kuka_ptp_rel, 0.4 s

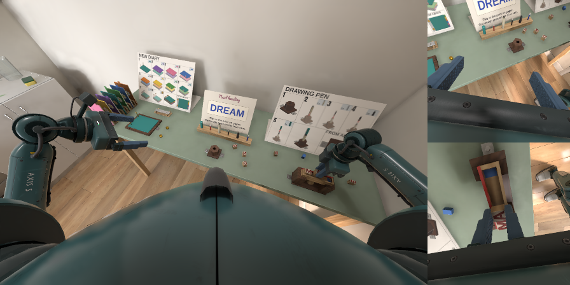R joints 2 58 -11 101 -123 89 125, 368 -428 112, -1 0 -100, -94 35 1, 21. L joints -1 36 18 127 -107 83 -38, 419 264 294, 53 -57 -63, -79 -59 -13, 110. Torso joints 507. Base. Camera 104 1 647, 61 1 -79, 1 -100 0

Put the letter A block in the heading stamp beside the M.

R: PTP_REL {A1 0.44, A2 -0.56, A3 -0.47, A4 -0.08, A5 -0.51, A6 0.15, A7 0.80}
R: GRIP(0.3)
